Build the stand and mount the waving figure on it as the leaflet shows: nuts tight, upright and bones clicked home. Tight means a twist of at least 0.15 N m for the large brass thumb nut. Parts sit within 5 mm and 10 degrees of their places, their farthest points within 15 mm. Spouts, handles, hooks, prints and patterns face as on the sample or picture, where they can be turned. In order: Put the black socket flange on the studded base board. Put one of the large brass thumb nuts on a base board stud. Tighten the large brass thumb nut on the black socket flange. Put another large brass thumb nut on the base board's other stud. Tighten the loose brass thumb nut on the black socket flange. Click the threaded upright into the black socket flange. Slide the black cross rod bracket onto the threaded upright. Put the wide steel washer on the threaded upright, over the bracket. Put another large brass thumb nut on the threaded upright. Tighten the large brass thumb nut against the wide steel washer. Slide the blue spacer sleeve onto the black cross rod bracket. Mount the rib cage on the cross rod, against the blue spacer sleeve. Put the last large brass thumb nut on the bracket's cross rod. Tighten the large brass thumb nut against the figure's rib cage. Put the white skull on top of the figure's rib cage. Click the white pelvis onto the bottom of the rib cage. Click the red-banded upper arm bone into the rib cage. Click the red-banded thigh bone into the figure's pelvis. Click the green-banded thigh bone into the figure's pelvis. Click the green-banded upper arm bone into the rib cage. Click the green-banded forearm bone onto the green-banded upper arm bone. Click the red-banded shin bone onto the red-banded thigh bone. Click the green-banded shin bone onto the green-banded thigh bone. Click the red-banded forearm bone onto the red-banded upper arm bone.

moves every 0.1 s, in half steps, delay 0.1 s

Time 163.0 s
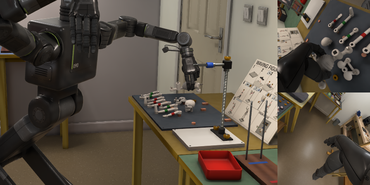C514 R465544550500600500510500401096t515488623i521606624m504606625r487607622l472604602e393532566 L559624777516595525486477596051t515486624i524421625m505418625r490457556l478459551e482560819

L490468369513502485500
L488468370513502483500
L488468372512502481500
L486468370514502481500
L484468372514500481500
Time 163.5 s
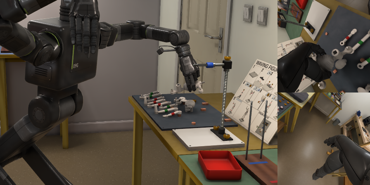C514 R465544550500600500510500401096t515488623i521606624m504606625r487607622l472604602e393532566 L556616744532588536484467593051t515486624i524421625m505418625r490457556l478459551e496565812

L482466373512500479500
L479466376511500477500e594520416
L475466378511502475500e594514397
L471464379510502473500e590512386
L470462380508502472500e582506371
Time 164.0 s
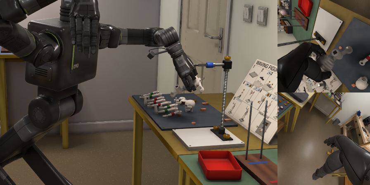C514 R465544550500600500510500401096t515488623i521606624m504606625r487607622l472604602e393533566 L551607712549575544477462590051t515486624i524421625m505418625r490457556l478459551e520571789

L464458383507502468500e572496361
L460456390506502464500
L456450395504504460500
L452448402501506459500e529458363
L452442412498508455500e515420374
